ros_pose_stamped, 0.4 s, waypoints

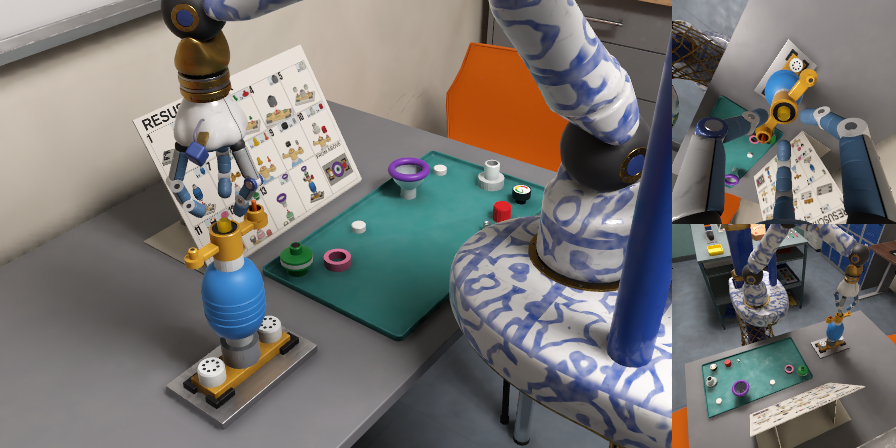R 428 327 304, 0 0 -100, 99 13 0, 42, tips 0 -29 146, 25 15 146, -25 15 146. Base. Camera -248 896 833, 54 -64 -55, -78 -63 -3
pose: {position: {x: 0.4279, y: 0.3273, z: 0.3041}, orientation: {x: -0.659, y: -0.752, z: 0.000, w: 0.001}}
gripper: {position: 0.0422}
thumb: {thumb_x: 0.0000, thumb_y: -0.0291, thumb_z: 0.1464}
index: {index_x: 0.0251, index_y: 0.0146, index_z: 0.1464}
middle: {middle_x: -0.0252, middle_y: 0.0146, middle_z: 0.1464}
base: {forward: 0.0000, left: 0.0000, turn_left: 0.000}

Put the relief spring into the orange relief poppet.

pose: {position: {x: 0.4259, y: 0.3139, z: 0.3357}, orientation: {x: -0.659, y: -0.752, z: 0.000, w: 0.001}}
gripper: {position: 0.0225}
thumb: {thumb_x: 0.0000, thumb_y: -0.0186, thumb_z: 0.1433}
index: {index_x: 0.0122, index_y: 0.0074, index_z: 0.1423}
middle: {middle_x: -0.0122, middle_y: 0.0074, middle_z: 0.1423}
